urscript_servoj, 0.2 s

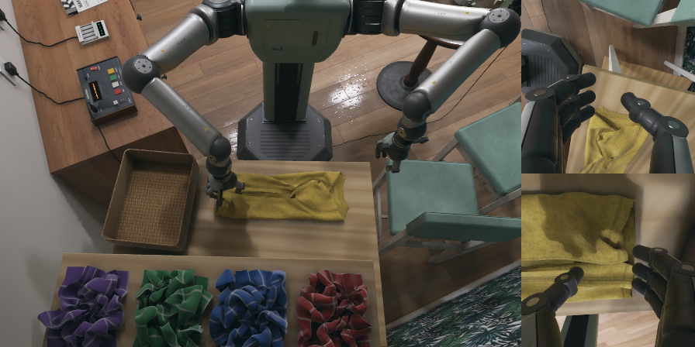R joints 109 37 -125 102 -65 9 -117, 533 -232 800, 1 -2 -100, 0 -100 2, 58, tips 0 -39 145, 23 37 147, 0 37 147, -23 37 147. L joints 131 55 -135 120 -71 15 -21, 451 319 881, -1 0 -100, 99 17 -1, 30, tips 0 25 145, 23 -23 147, 0 -23 146, -23 -23 146. Torso joints 631. Base. Camera 958 -72 2008, -38 -3 -93, -2 100 -3
servoj([1.8994, 0.6396, -2.1764, 1.7731, -1.1353, 0.1631, -2.0466]) # right
rq_move(137) # right
set_thumb([0.000, -0.039, 0.145]) # right
set_index([0.023, 0.037, 0.147]) # right
set_middle([0.000, 0.037, 0.147]) # right
set_ring([-0.023, 0.037, 0.147]) # right
servoj([2.2851, 0.9573, -2.3489, 2.0996, -1.2397, 0.2537, -0.3718]) # left
rq_move(194) # left
set_thumb([0.000, 0.025, 0.145]) # left
set_index([0.023, -0.023, 0.147]) # left
set_middle([0.000, -0.023, 0.146]) # left
set_ring([-0.023, -0.023, 0.146]) # left
set_torso([0.631])
set_base([0.000, 0.000, 0.0000])

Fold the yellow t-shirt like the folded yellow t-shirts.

servoj([1.8843, 0.6374, -2.1804, 1.7680, -1.1259, 0.1518, -2.0467]) # right
rq_move(136) # right
set_index([0.023, 0.036, 0.147]) # right
rq_move(193) # left
set_thumb([0.000, 0.026, 0.144]) # left
set_index([0.023, -0.023, 0.146]) # left
set_base([0.000, 0.000, 0.0003])
